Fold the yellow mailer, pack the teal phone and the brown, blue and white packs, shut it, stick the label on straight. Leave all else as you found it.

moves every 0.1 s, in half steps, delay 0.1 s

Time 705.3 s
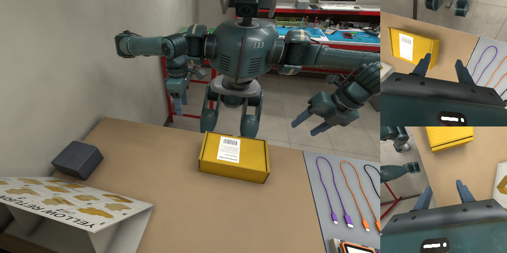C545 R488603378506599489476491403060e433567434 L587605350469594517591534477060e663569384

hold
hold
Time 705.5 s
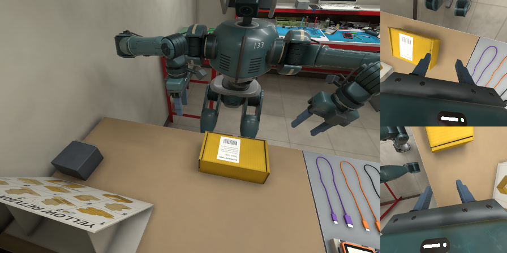C545 R488603378506599489476491403060e433567434 L587605350469594517591534477060e663569384

done
